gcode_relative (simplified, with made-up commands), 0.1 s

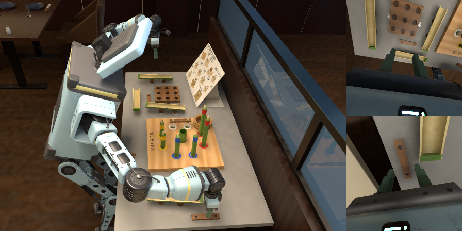R 487 -544 70, 0 0 -100, 14 99 0, 50. L 411 415 318, 6 -5 -100, -13 -99 5, 42. Base. Camera 134 -1195 1193, 19 74 -64, 98 -21 5

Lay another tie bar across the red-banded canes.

T1 G91 G1 X0.8 Y0.0 Z-11.7
